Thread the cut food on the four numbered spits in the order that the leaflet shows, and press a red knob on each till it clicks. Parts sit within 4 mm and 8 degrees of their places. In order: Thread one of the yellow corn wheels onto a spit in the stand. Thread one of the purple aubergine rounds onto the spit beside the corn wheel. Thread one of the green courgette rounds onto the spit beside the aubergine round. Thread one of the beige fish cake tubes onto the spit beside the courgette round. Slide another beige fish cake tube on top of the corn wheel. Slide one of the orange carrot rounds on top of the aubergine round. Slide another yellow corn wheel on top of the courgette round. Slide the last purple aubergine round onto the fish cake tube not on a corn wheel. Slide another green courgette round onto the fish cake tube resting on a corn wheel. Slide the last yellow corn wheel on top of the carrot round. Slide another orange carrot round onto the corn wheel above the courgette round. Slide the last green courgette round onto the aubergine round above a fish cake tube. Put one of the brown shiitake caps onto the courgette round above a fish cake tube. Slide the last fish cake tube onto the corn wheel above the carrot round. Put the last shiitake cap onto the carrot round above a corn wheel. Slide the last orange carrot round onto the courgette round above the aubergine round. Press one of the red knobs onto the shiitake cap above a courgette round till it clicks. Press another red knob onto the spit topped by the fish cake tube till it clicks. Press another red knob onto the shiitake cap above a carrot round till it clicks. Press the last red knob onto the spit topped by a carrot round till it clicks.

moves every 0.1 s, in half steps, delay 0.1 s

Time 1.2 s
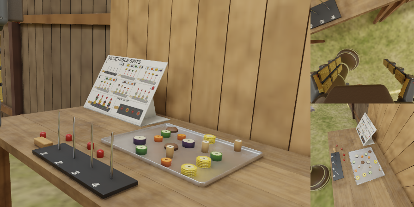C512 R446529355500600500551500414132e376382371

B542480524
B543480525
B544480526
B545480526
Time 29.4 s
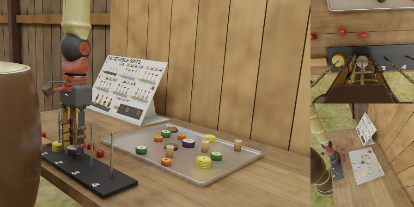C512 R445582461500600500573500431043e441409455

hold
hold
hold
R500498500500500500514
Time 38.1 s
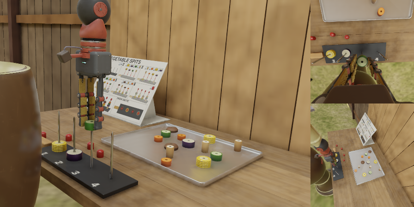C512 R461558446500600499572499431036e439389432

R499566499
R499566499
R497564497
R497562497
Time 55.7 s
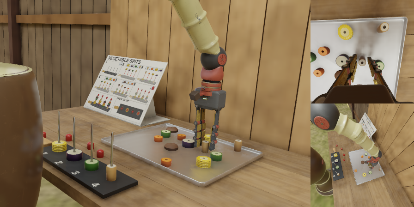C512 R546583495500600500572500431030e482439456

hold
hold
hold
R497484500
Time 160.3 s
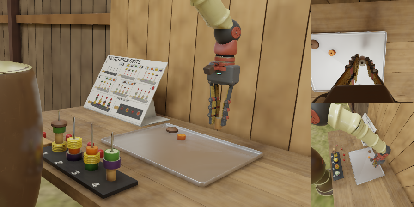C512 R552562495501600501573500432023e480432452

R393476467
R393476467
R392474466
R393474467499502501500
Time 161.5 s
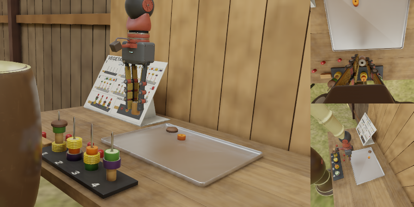C512 R485548474501600500572499431023e440393438

R395478466
R395480466
R396484467
R400488468
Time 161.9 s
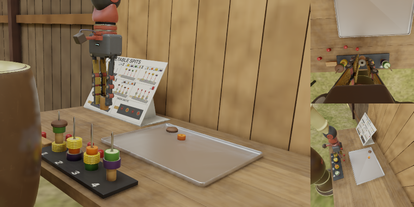C512 R460544466501600500572499431023e422384429

R413494472
R436496477
R461498485
R486498495
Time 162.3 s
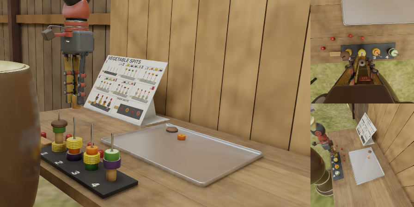C512 R446543461501600500572499431023e415381426

R497498497499500501500
R501496499
hold
R500504497
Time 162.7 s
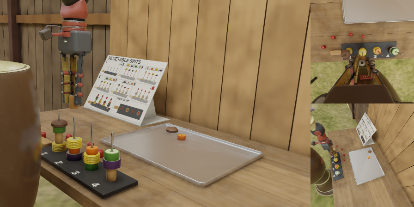C512 R445544461500600499572500431023e415381426

R501518496
R504528496
R504530496
R501530496
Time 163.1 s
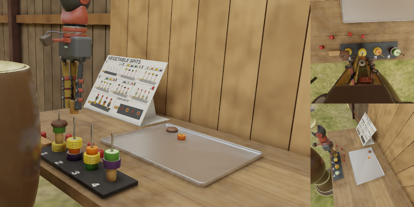C512 R446549461500600499572500431023e418384430

R500532497
R497542497
R498554496
R500554497
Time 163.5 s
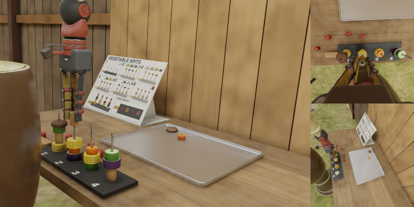C512 R445557461500600499572499431023e422388434

R501544499
R500528497
hold
hold
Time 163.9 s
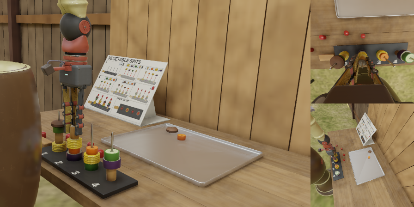C512 R446566461500600499572500431023e428396440

hold
R500498497
hold
hold
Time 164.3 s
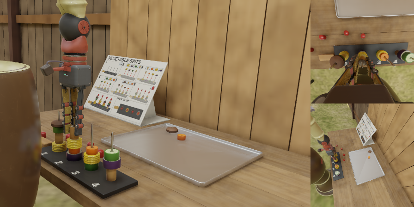C512 R445566461500600499572500431023e428396441

R501498496
R503498494
hold
hold
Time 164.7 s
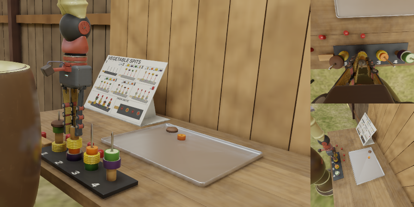C512 R446566461500600500572500431023e428396440

R503498497500500500540
hold
hold
hold
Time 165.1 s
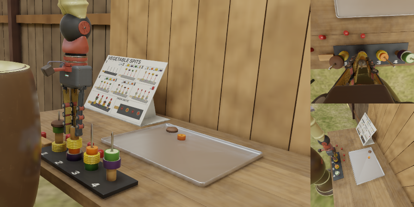C512 R446566461500600500572500431028e429396440

hold
hold
hold
hold
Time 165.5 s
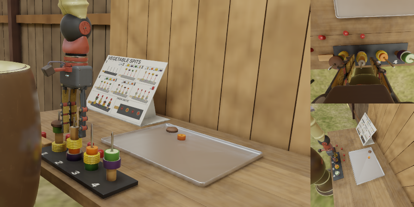C512 R446566461500600500572500431062e428396440

hold
hold
R500490497
R500470497
R500446497
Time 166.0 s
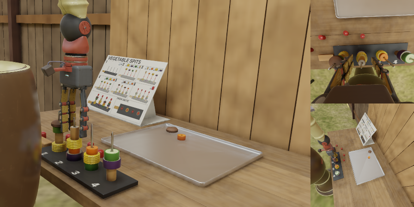C512 R446566461500600499572500431063e428396440

R501418499
R509408508
R533428535
R558462561
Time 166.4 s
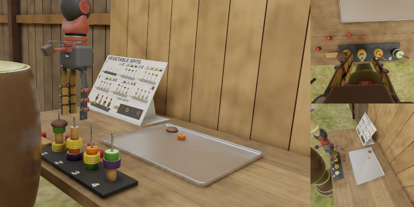C512 R447549462500600500572500431063e419384430

R572496578
R575514583
R571520582
R571520579
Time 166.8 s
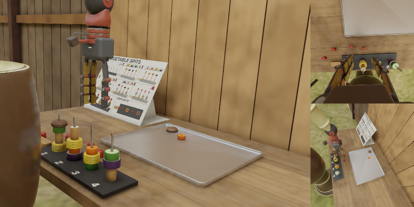C512 R460548477499600499572500431063e427388439

R570520578
R570520578
R573520580
R573522580
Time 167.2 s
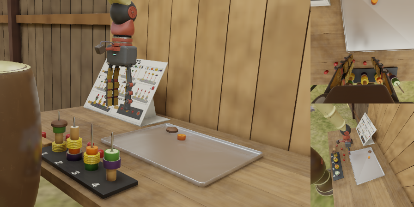C512 R477554497499600499572500431063e440400454

R573522580
R571522579
R571520579
R571520579
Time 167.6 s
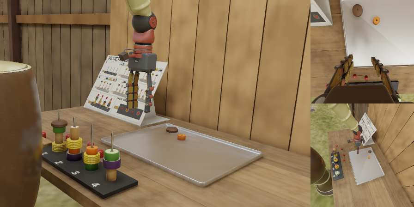C512 R491559512499600498572500431063e447409462

R571520579
R571522579
R573522580
R572522578
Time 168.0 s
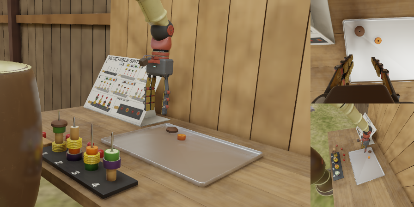C512 R508564532499600498572500431063e457428474

R567526572
R554532560
R533538535
R514534514
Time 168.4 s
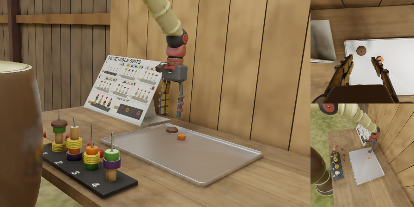C512 R520572547499600498572500431063e464445481

R503516500
hold
hold
hold
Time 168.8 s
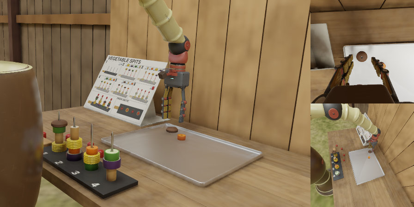C512 R521575548500600499572500431063e464447482

hold
R499510499503500500500
R497522497
R496534496
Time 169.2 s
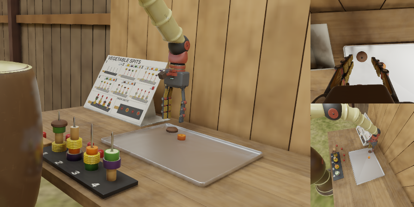C512 R521576549500600500572500431063e464447482

R499536499
R498534496
R498524496
R500510497
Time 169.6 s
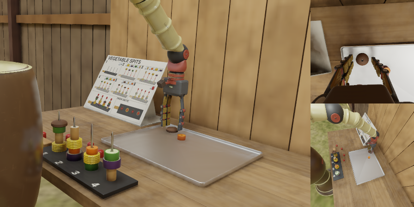C512 R521585548500600500572500431063e465454483

hold
hold
R498496496
hold
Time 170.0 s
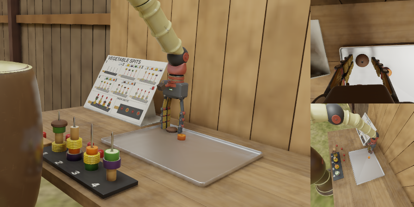C512 R521586548500600500572500431063e465455483

hold
R500494497
R498494496
R498494496
hold
